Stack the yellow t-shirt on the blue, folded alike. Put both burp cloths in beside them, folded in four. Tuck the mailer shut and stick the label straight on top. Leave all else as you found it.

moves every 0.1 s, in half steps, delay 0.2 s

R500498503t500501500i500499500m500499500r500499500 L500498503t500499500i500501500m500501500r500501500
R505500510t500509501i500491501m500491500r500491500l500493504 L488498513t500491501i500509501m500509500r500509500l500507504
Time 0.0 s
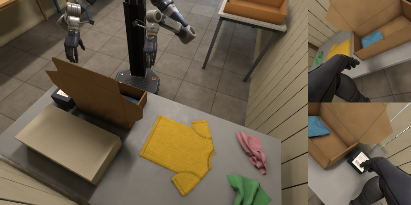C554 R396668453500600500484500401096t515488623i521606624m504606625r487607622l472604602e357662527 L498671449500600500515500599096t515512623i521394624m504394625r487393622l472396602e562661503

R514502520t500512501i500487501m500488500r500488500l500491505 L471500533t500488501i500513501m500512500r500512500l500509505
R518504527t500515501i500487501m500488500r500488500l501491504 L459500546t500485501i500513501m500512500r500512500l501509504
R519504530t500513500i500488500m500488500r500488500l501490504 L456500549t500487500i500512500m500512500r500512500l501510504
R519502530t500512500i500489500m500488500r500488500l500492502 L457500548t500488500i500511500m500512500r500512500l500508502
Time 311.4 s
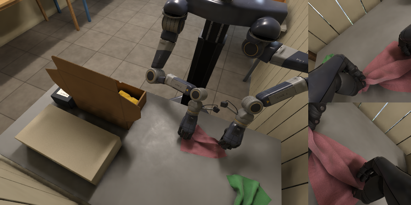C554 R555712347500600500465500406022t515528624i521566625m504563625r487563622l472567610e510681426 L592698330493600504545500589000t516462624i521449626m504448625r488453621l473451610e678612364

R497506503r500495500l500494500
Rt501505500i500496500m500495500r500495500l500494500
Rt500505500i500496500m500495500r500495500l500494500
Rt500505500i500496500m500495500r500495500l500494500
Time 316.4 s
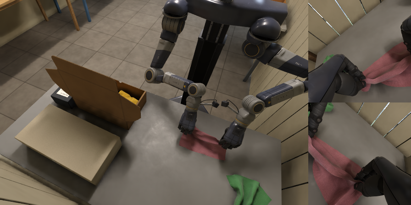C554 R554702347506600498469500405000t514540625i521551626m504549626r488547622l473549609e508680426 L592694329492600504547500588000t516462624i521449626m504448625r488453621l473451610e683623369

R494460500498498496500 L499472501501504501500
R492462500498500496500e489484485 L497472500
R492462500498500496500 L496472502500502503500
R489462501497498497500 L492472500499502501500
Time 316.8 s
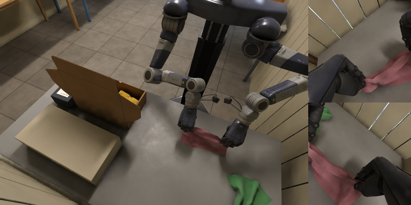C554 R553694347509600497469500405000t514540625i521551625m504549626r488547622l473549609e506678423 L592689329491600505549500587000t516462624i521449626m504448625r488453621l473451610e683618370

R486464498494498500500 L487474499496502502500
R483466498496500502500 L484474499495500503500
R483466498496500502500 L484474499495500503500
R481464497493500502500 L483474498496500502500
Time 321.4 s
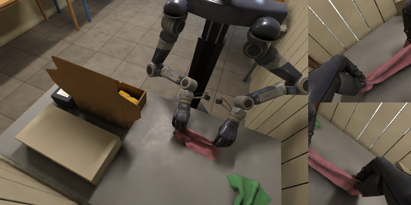C554 R546701349497594465470466411000t514540625i521551625m504549626r488547622l473549609e513691453 L587701332477594475545534583000t516462624i521449626m504449625r488453621l473451610e686654390

R511508521494500500500e501502523 L510514525495500503500
R510512522493500502500e440488492 L508514524496500502500
R507520528495500503500e434484492 L509516526496500502500e506508541
R509522532496500502500 L512516529495500503500e509500541
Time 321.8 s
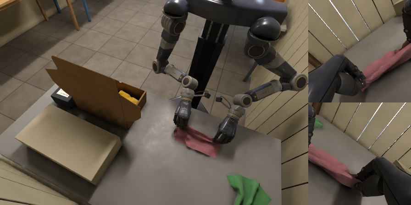C554 R549704355496592460471461413000t514540625i521551625m504549626r488547622l473549609e513691459 L589705338474592470544539581000t516461624i521449626m504449625r488453621l473451610e688659401

R515516535 L513512533e512492532
R516512536499500501500 L515510535499500501500e511488523
R515512535499500501500 L514512532497500500500e513486522
R510510528 L511510526e509488516
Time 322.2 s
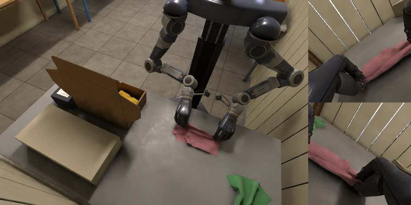C554 R552708362495590458471458414000t514540625i521551625m504549626r488547622l473549609e505689459 L592708344473591468544542580000t516461624i521448626m504449625r488453621l473451610e690658409

R504504514 L505506515e506494508
hold
R500500503
hold
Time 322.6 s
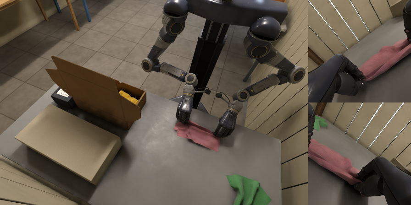C554 R553710365494590457471458414000t514540625i521551625m504549626r488547622l473549609e502688459 L594710348473590467544542579000t516461624i521448626m504449625r488453621l473451610e691656412

hold
hold
R503498505508500497500t505537481i498482491m501489494l499501501 L503498505508500497500t503467483i498521490m501508496r500499500l499500500e508474459
R503498508517500493500t503522490i499493496m501498497r499507501l498507501 L503498508517500493500t501480491i499509496m501500498r499493501l499495500e510452420
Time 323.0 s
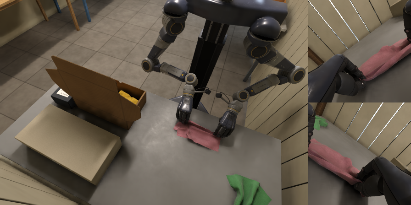C554 R553710366495591459471459414000t514540625i521551625m504549626r488547622l473549609e502688459 L594710348473591468544541580000t516461624i521448626m504449625r488453621l473451610e691656412

R505498510515498495500t502499497i500510500m500512500r499518502l499513501 L503498508515500492500t499501498i500494499m500490500r499483502l499487501
R503498511511498497500t501487500i500515501m501513500r500517500l500514500 L503498511512500492500t499511500i500486499m500488500r500483500l500485500
R504498514510500495500t501484500i500514500m500514499 L505496512509500492500t499514501i500485500m500488501r501488500
R504498514510500495500i500507500r500505499l501507499 L505496512510500495500i500489500m500493501r501495499l500492499
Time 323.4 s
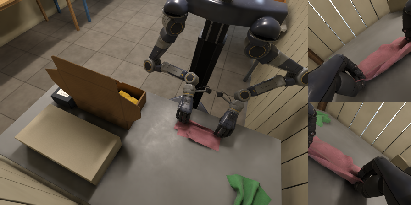C554 R554710367498595468470469410006t515539623i521560626m504559626r487562623l471561610e506689460 L595710350478595478545530584006t516463623i521443625m504440625r487438623l472439610e693648398

R502498513511500497500t500496501m500504500 L505498512510500495500t500504500i500497500m500497500l500495500
R503498511511500497500t500500501i500499500l501503500 L503498511510500495500
R503498511511500497500 L503498511508500494500i500501500m500501500
R502500513510500498500 L506498511508500494500e498486485
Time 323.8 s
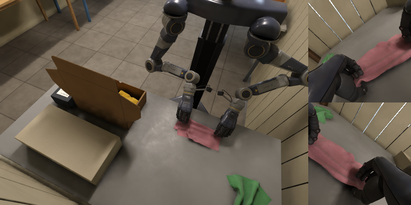C554 R555710370502597477469479407025t515527625i521567625m504567625r487567622l472569609e509690460 L596710352482597486547521586025t515473624i521433625m504433625r488433622l472431610e693643393

R502500513508500497500 L505498512508500497500e501488493
R502498513505500497500 L505498512505500497500e501488493
R502498513504502498500 L505498512505500497500e501488493
R502498513504502498500 L505500512505500497500
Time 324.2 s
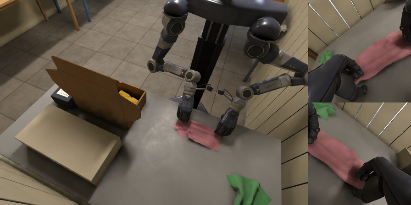C554 R556710373504598483469485406024t515527625i521566625m504567625r487567622l473569609e511691461 L598710355485598491547515587024t515473624i521434625m504434625r488433622l472431610e693640391

R504498514504500498500 L505498512505500497500
R504498514507500498500 L505498512
R504498514507500498500 L505498512503500497500
R504500514504500498500 L505498512505500497500
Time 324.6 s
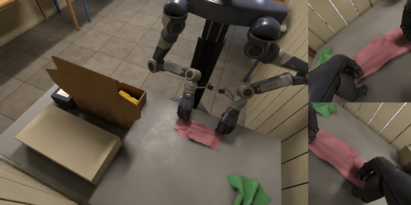C554 R557710376505599487468489406024t515527625i521566625m504567625r487567622l473569609e513691461 L599710357487599494547511587024t515473624i521434625m504434625r488433622l472431610e693638390

R500500508
hold
hold
hold
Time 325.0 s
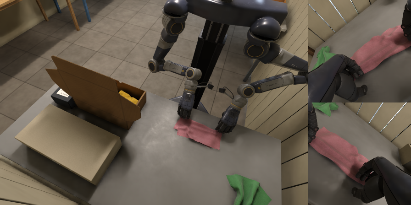C554 R557710377505599488468491406024t515527625i521566625m504567625r487567622l473569609e513691461 L600710359488599497547509588024t515473624i521434625m504434625r488433622l472431610e693636389

Le504512514
Le506532538
Le506544554
Le502550561
Le498552562
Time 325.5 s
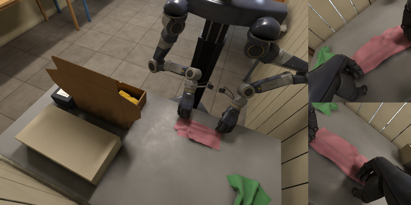C554 R557710377505599488468491406024t515527625i521566625m504567625r487567622l473569609e513691461 L600710358488599497547509588024t515473624i521434625m504434625r488433622l472431610e694642396

R500492500503498500500t500494500i500506500m500505500r500506500l500506500 L500492500t500507500i500492500m500492500r500492500l500492500e497534540
R499472499504494501500t500491500i500509500m500508500r500509500l500509500 L504474496501502496500e504488490
R499458499506492500500m500507500 L508458491503502494500e507452456
R497456497506490500500m500504500e649502540 L509454490503500494500t500503500e507446456
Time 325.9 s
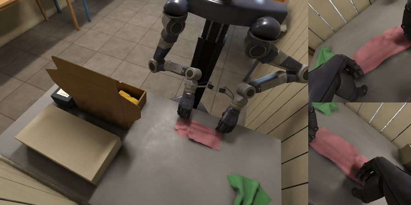C554 R557708377505599490469492405030t515524625i521570625m504570625r487571622l473572609e518693463 L600708358488599497548508588032t515477624i521429625m504430625r488429622l472426610e694648403

R501470493504482501500e624494523 L512466487501500496500m500499500
R503484484502472504500 L516478482501502499500
R507492480500464503500 L517484478501502499500
R507492480500464503500 L516484479500502497500
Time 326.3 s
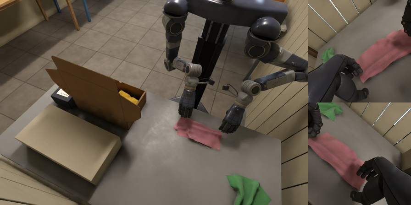C554 R558701375506600494480496402042t515519625i521575625m504575625r487576622l473578609e544692467 L603700355492600499549505587040t515481624i521426625m504426625r488425622l472423610e696637396

R506492481500466503500 L516484479
R508492483499466501500 L519484479500502497500
R509490481499464501500 L519484479500502497500
R507490480500464503500 L517484478500502497500
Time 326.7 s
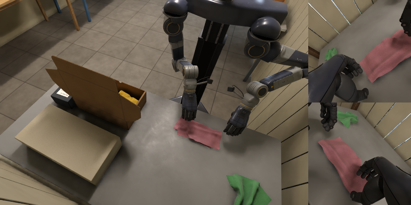C554 R559699370505600497511496401042t515518625i521575625m504575625r487576622l473578609e553690462 L607696349494600499550503586040t515481624i521426625m504426625r488425622l472423610e697628395

R506492481500466503500 L519486479500502497500
R506492481499466501500 L519484479
R506492481499466501500 L519484479499502499500e498448496
R506490481500466503500e535474448 L519484479500504497500e495448493
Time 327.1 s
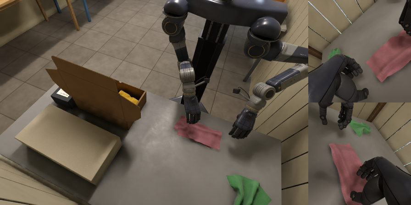C554 R561697365504600498537497407042t515518625i521575625m504575625r487576622l473578609e561687453 L612693344496600499552503586040t515481624i521426625m504426625r488425622l472423610e698618394

R506490481500464503500e542468447 L516484479e494456495
R509492481500464503500e537466447 L517484478500502497500e493458496
R509492481500466503500e530464449 L519484479e491456495
R508490483500466503500e524464449 L517484481500502497500
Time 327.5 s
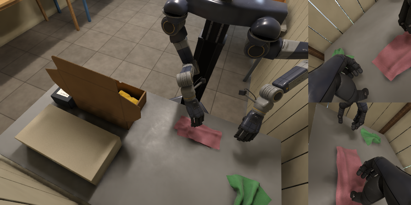C554 R563695360502600499561498420042t515518625i521575625m504575625r487576622l473578609e568680441 L616690339498600500554502584040t515481624i521426625m504426625r488425622l472423610e696608393

R505490483499466501500e521462449 L517484481
R505492480499466501500e538440446 L516484479500502497500e493474502
R505492480500468503500e559408443 L517484481e500492506
R506492484500470503500e570374442 L517486481499502499500e503502508
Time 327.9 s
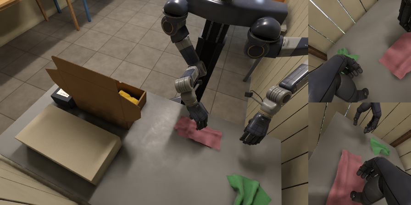C554 R564694355501600500579499439042t515518625i521575625m504575625r487576622l473578609e575670430 L620687333499600500555500584040t515481624i521426625m504426625r488425622l472423610e694599392

R508494494501478501500e550398459 L512490489e503504505
Re519456485 Le501502501
hold
L496498504
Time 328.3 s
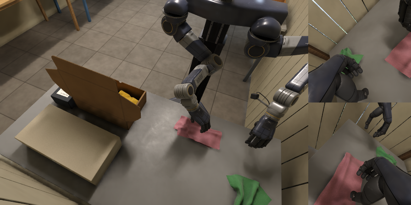C554 R566693353500600501588500452042t515518625i521575625m504575625r487576622l473578609e585651422 L623685330500600499556501583040t515481624i521426625m504426625r488425622l472423610e695599394

hold
hold
hold
L500500503501500499500
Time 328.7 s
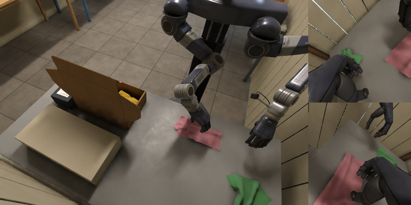C554 R566693353500600501588500452042t515518625i521575625m504575625r487576622l473578609e585651422 L623685331500600499556501583040t515481624i521426625m504426625r488425622l472423610e695599393

hold
L499500504500500500500
hold
hold
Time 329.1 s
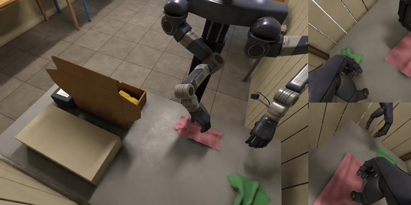C554 R566693353500600501588500452042t515518625i521575625m504575625r487576622l473578609e585651422 L623685331500600500556500583040t515481624i521426625m504426625r488425622l472423610e695599393

L499498501
R500500503
R503504505499498501500
R506508508497498503500
R509512511495498503500e503522521
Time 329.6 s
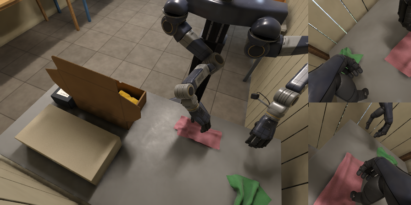C554 R566693353499600500588501452042t515518625i521575625m504575625r487576622l473578609e585652422 L623685331500600500556500583040t515481624i521426625m504426625r488425622l472423610e695599393

R511516512493498505500e499532528
R515520513493498507500e499532534
R515522516493498507500e498534538
R517522518491496508500e495540544
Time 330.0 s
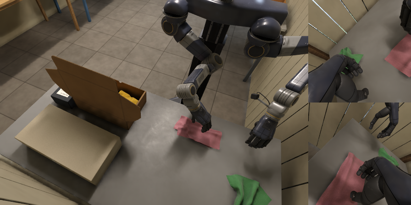C554 R569697355495600496589502454042t515518625i521575625m504575625r487576622l473578609e586657429 L623685331500600500556500583040t515481624i521426625m504426625r488425622l472423610e695599393

R518522519488494508500e490544550
R518522522485492508500e486546555
R518520522484492509500e479548556
R512518519481490510500e471550557
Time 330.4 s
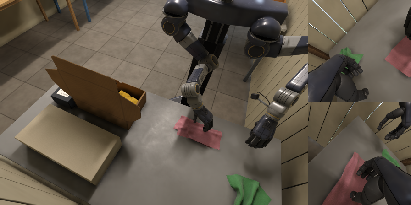C554 R572702359490599487590504457042t515518625i521575625m504575625r487576622l473578609e584667440 L623685331500600500556500583040t515481624i521426625m504426625r488425622l472423610e695599393

R501518514478490510500e460550553
R485516508475490513500e449550548
R467514500471488514500e441550541
R453510493470488516500e434546535
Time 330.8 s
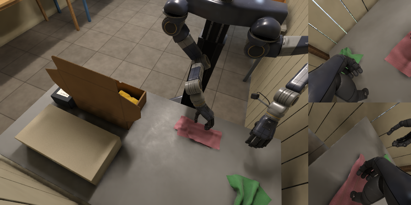C554 R572706361483594470593505463042t515518625i521575625m504575625r487576622l473578609e575678452 L623685331500600500556500583040t515481624i521426625m504426625r488425622l472423610e695599393

R443504489467490519500e425544532
R440494489466488520500e420540533
R440486489464486522500e415534529
R441476488464484522500e409528526
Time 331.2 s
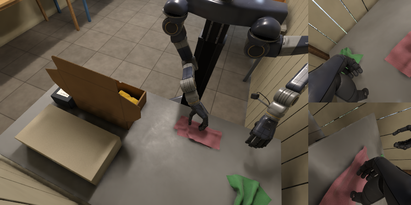C554 R562707358475582449595509469042t515518625i521575625m504575625r487576622l473578609e559688459 L623685331500600500556500583040t515481624i521426625m504426625r488425622l472423610e695599393

R447466487463484520500e405522525
R453458490462482522500e401514524
R460450494462480522500
R467446498466480520500
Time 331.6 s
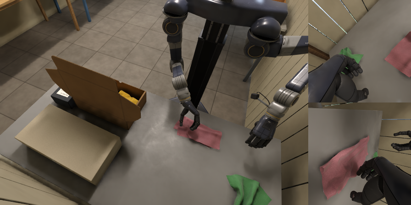C554 R550700353471560425596518477042t515518625i521575625m504575625r487576622l473578609e537693465 L623685331500600500556500583040t515481624i521426625m504426625r488425622l472423610e695599393

R480456504474480514500e399492511
R501486511492482500500e387484503
R518530522520488480500e396476487
R526562528546498466500e412474469
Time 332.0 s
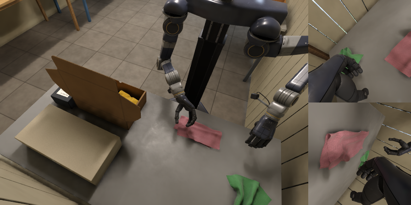C554 R545689353478539410596525487042t515518625i521575625m504575625r487576622l473578609e514691467 L623685331500600500556500583040t515481624i521426625m504426625r488425622l472423610e695599393

R526568528559504464500e425474455
R524554524559508467500e437472444
R522536520558512471500e447470436
R523518513555514474500e457468432
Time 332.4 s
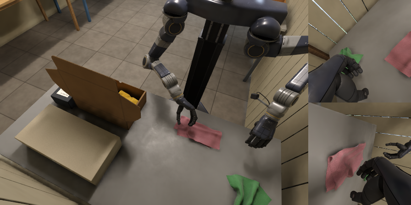C554 R551703359492571430600505493042t515518625i521575625m504575625r487576622l473578609e497686458 L623685331500600500556500583040t515481624i521426625m504426625r488425622l472423610e695599393

R524504506550516477500e466466430
R524494497543516485500e478468429
R521488489535516491500e488470430
R520484483528514496500e498472434
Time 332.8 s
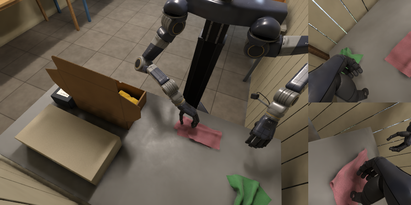C554 R556707362500593464598492481042t515518625i521575625m504575625r487576622l473578609e490678443 L623685331500600500556500583040t515481624i521426625m504426625r488425622l472423610e695599393

R519482479523512499500e505474437
R520480478518510500500e511476443
R523478478516510501500e515480447
R524476479513508501500e517482454
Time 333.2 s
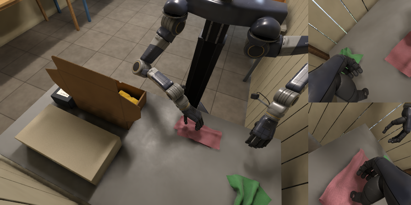C554 R562703357500599486595496469042t515518625i521575625m504575625r487576622l473578609e490672428 L623685331500600500556500583040t515481624i521426625m504426625r488425622l472423610e695599393

R523476483511508499500
R523478486508508500500
R522480490507506498500
R519482493506504500500
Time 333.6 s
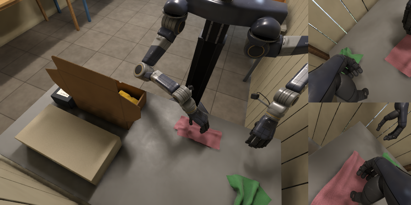C554 R567698353499600496593499463042t515518625i521575625m504575625r487576622l473578609e494668419 L623685331500600500556500583040t515481624i521426625m504426625r488425622l472423610e695599393

R515484495504504498500
R511488497
R507492498503502500500
hold
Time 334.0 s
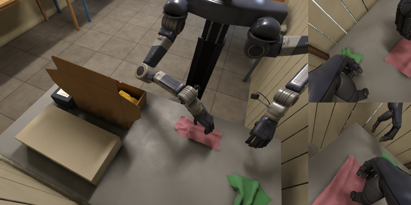C554 R571695352500600499592500460042t515518625i521575625m504575625r487576622l473578609e496666414 L623685331500600500556500583040t515481624i521426625m504426625r488425622l472423610e695599393

hold
R500502503r500499500
R499512501t500498500i500502500m500502500r500502500l500502500
R499522501
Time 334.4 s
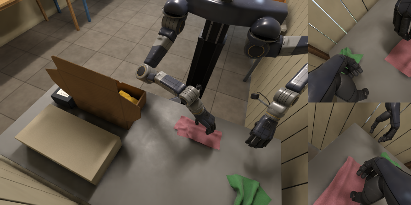C554 R572695351500600501592500460042t515518625i521575625m504575625r487576622l473578609e497665414 L623685331500600500556500583040t515481624i521426625m504426625r488425622l472423610e695599393

R497526503497500500500
R497528503
R499526501
R499526501
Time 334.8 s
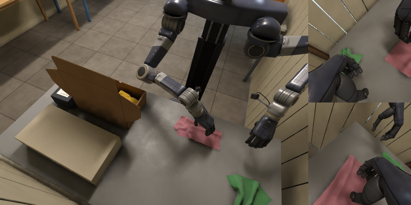C554 R571700351500600500592500460045t515517625i521577625m504577625r487578622l473579609e497668416 L623685331500600500556500583040t515481624i521426625m504426625r488425622l472423610e695599393

R499526501
R499528501
R499528501
R499524501
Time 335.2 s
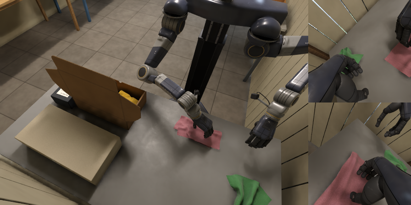C554 R571706351500600500592500460045t515517625i521577625m504577625r487578622l473579609e498670418 L623685331500600500556500583040t515481624i521426625m504426625r488425622l472423610e695599393

R500514503
hold
hold
hold
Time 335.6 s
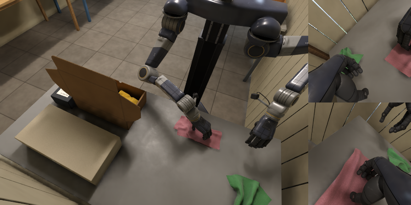C554 R571711351500600500592500460045t515517625i521577625m504577625r487578622l473579609e499671419 L623685331500600500556500583040t515481624i521426625m504426625r488425622l472423610e695599393

R499500501
R499506501
hold
R500502503
hold
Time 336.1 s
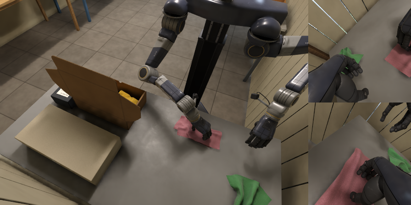C554 R571712351500600500592500460045t515517625i521577625m504577625r487578622l473579609e499672419 L623685331500600500556500583040t515481624i521426625m504426625r488425622l472423610e695599393

R499502501
R499504501
hold
hold
Rt499500499
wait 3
Rt500504500i500495500m500495500r500494500l500496500
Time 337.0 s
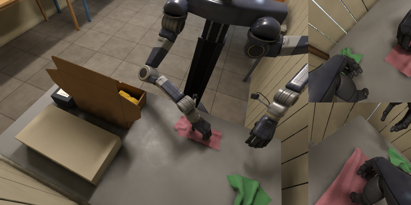C554 R571712351500600499592500460046t515516624i521577625m504577625r487578622l473579609e499672419 L623685331500600500556500583040t515481624i521426625m504426625r488425622l472423610e695599393

R497504503
Rt500504501i500495500m500495500r500494500l500496500
R499506504t500504500i500495500m500495500r500494500l500496500
Rt500504500i500495500m500495500r500494500l500496500
Rt500505500i500495500m500495500r500494500l500495500
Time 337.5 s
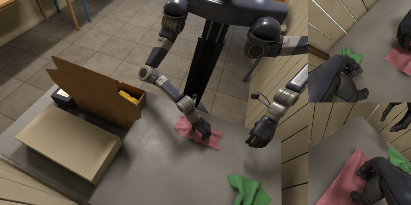C554 R571712351500600499591500460037t515519624i521571625m504571625r487570622l472574609e499672419 L623685331500600500556500583040t515481624i521426625m504426625r488425622l472423610e695599393

R499506501i500495500m500495500r500494499l500495500
Rt501505500i500495500m500495500r500494500l500495500
R497504503t501505500i500495500m500495500r500494500l500495500
Rt500506500i500495500m500495500r500495500l500495500
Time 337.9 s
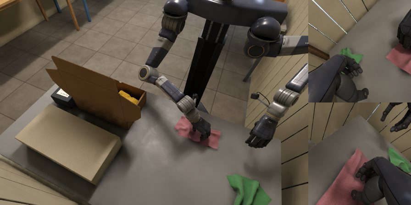C554 R571712351500600499592500460027t515523624i521565625m504564625r487562622l472568609e499672419 L623685331500600500556500583040t515481624i521426625m504426625r488425622l472423610e695599393

Rt500505500i500495500m500495500r500494500l500494500
R500506503t500506500i500495500m500495500r500494500l500494500
Rt500506500i500494500m500495500r500494500l500494500
Rt500506500i500494500m500495500r500494500l500494500
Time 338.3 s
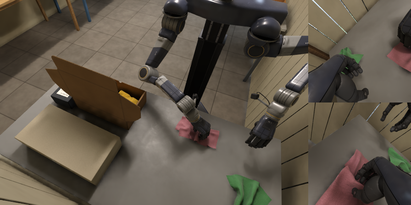C554 R571712351500600499592500460016t515528625i521559626m504558625r487555622l472561609e499672419 L623685331500600500556500583040t515481624i521426625m504426625r488425622l472423610e695599393

Rt500507500i500494500m500494500r500494500l501494500
R497506503t500507500i500493500m500494500l501494500
Rt500507500i500493499m500494500l500494500
Rt500508499i500494498m500495499
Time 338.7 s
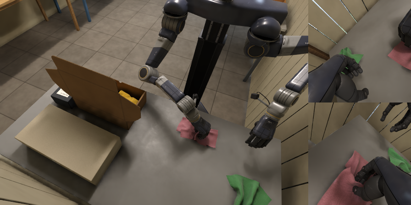C554 R571712351500600499592500460003t515534625i521553626m504551626r487548622l472553610e499672419 L623685331500600500556500583040t515481624i521426625m504426625r488425622l472423610e695599393

Rt501511497i499494498
R499506504t503525490i498487494m501493496
Rt505536482i497480490m501490494
Rt506538480i497478489m501489494
